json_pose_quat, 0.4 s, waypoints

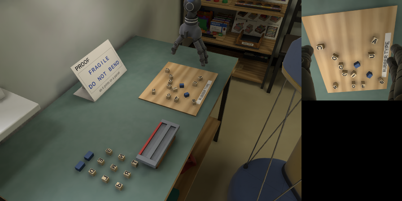R 470 -459 131, 1 1 -100, -71 71 0, 152, tips 0 -92 177, 15 90 178, -15 90 178. Camera 783 595 797, -7 -75 -66, -99 14 -4
{"arm": {"position": [0.470, -0.459, 0.131], "rotation": [0.004, -0.382, 0.924, 0.002], "gripper": 0.152, "thumb": [0.000, -0.092, 0.177], "index": [0.015, 0.090, 0.178], "middle": [-0.015, 0.090, 0.178]}}

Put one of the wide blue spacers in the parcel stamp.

{"arm": {"position": [0.482, -0.448, 0.136], "rotation": [0.003, -0.432, 0.902, -0.001], "gripper": 0.134, "thumb": [0.000, -0.079, 0.177], "index": [0.015, 0.077, 0.178], "middle": [-0.015, 0.077, 0.178]}}
